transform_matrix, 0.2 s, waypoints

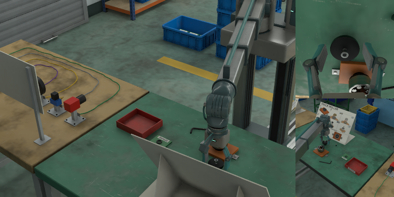R 910 345 38, 0 0 -100, 15 -99 0, 67. Base. Camera 1977 998 1077, -63 -56 -53, -64 76 -4
matrix: 0.989 0.146 0.002 0.910 0.146 -0.989 0.003 0.345 0.002 -0.002 -1.000 0.038; gripper: 0.067
base: 0.000 0.000 0.000

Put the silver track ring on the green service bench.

matrix: 0.989 0.145 0.001 0.910 0.145 -0.989 0.003 0.345 0.001 -0.002 -1.000 0.038; gripper: 0.074
